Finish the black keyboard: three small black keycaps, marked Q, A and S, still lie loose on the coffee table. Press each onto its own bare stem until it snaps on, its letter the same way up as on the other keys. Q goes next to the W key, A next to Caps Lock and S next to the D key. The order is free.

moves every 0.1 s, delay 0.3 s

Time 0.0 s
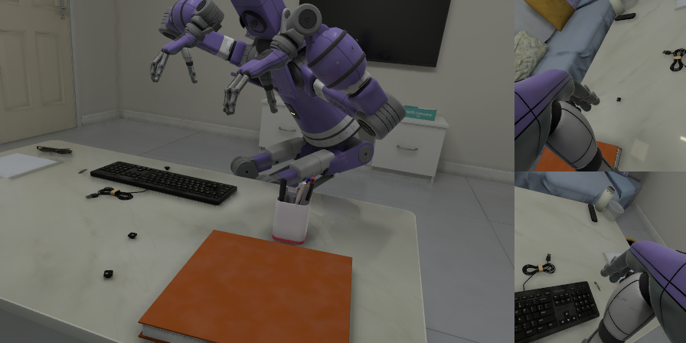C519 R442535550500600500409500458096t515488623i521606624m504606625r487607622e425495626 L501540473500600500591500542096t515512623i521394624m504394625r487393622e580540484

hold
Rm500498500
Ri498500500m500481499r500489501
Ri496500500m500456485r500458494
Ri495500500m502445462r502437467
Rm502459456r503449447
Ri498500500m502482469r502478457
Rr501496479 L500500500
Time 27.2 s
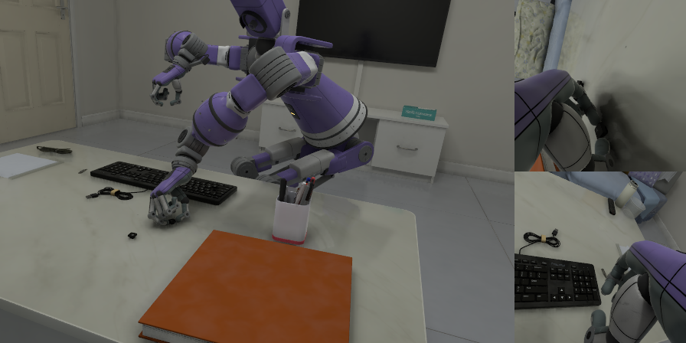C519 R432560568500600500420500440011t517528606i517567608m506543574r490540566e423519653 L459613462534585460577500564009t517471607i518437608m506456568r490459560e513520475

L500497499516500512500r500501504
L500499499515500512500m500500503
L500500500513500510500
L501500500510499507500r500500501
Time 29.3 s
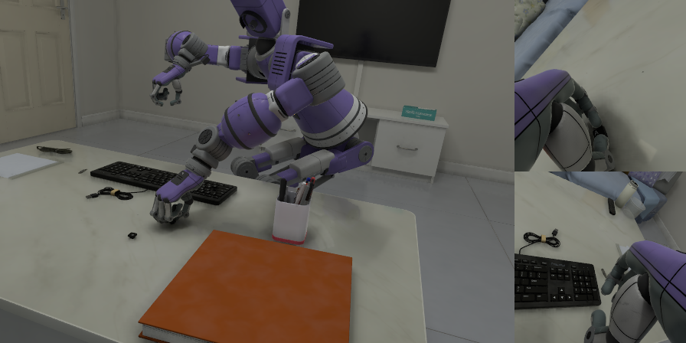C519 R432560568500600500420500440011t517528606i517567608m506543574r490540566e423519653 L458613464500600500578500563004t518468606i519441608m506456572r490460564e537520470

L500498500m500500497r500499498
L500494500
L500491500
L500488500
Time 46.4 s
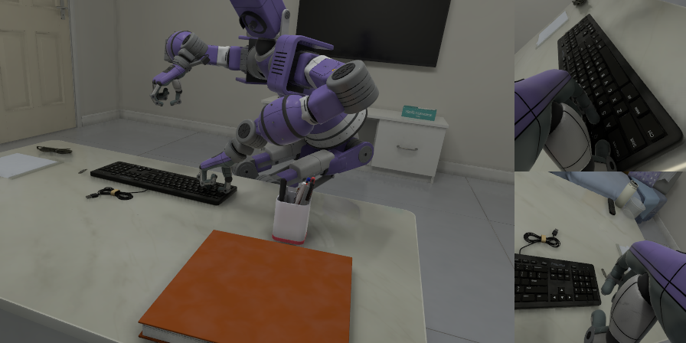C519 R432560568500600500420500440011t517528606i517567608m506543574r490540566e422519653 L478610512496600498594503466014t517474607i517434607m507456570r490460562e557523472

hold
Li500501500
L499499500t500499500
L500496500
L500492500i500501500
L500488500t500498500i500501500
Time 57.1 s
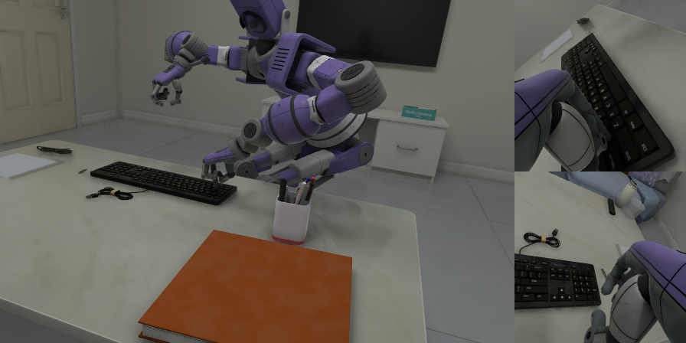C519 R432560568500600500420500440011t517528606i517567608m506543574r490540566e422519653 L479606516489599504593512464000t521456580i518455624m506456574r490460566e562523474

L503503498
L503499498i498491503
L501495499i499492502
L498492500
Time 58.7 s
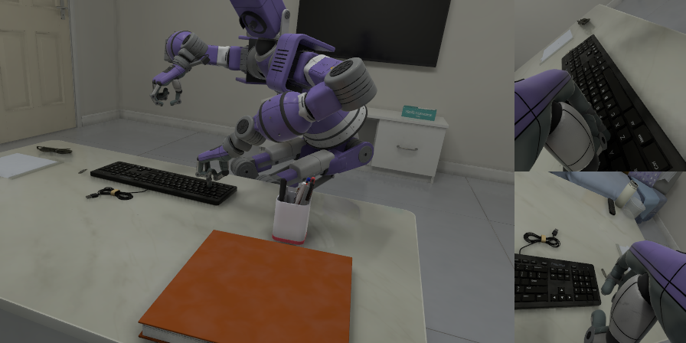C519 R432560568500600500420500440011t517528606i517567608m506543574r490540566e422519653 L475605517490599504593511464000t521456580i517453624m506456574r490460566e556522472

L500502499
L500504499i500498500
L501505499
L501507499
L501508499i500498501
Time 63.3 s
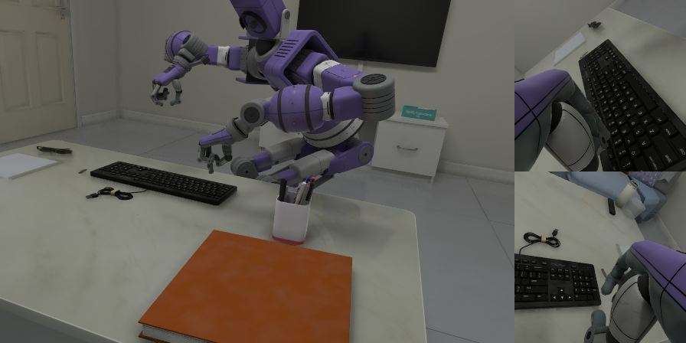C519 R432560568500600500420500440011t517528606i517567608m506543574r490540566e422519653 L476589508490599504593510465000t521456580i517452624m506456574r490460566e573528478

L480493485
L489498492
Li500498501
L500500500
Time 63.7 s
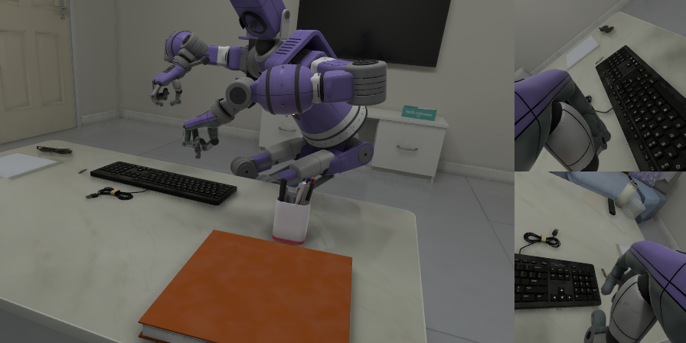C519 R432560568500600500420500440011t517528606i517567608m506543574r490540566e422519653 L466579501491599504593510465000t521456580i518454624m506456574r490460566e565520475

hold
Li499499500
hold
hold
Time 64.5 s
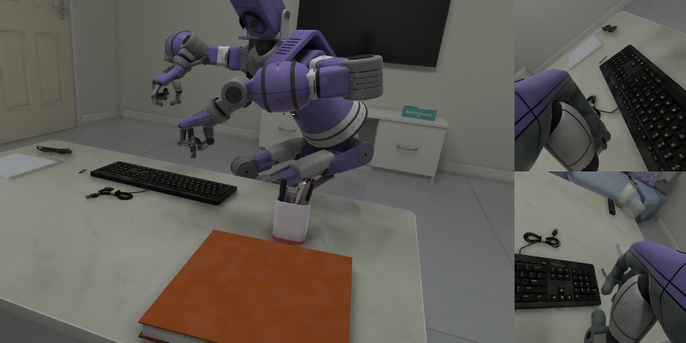C519 R432560568500600500420500440011t517528606i517567608m506543574r490540566e422519653 L464578499490599503593510465000t521456580i518454624m506456574r490460566e562518474

hold
hold
hold
hold
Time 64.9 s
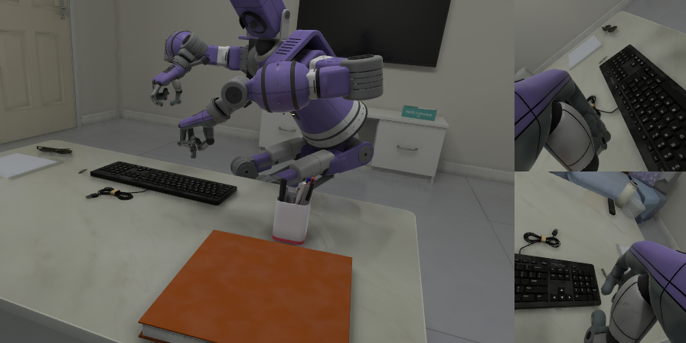C519 R432560568500600500420500440011t517528606i517567608m506543574r490540566e422519653 L464578499490599503593510465000t521456580i518454624m506456574r490460566e562518474

hold
hold
hold
hold
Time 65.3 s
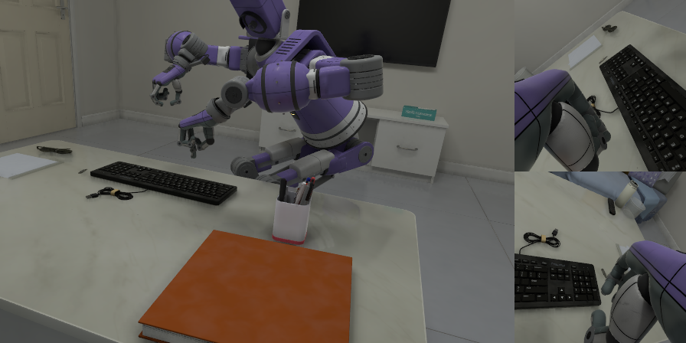C519 R432560568500600500420500440011t517528606i517567608m506543574r490540566e422519653 L464578499490599503593510465000t521456580i518454624m506456574r490460566e562518474

done
